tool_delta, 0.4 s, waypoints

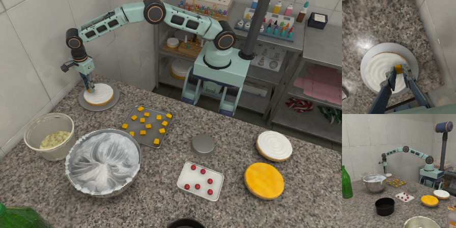R -384 854 894, 0 100 1, -84 0 54, 19. Base. Camera 1784, 3 76 65, 100 -3 0

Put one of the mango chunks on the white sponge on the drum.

R500500500500500500510 B500500500
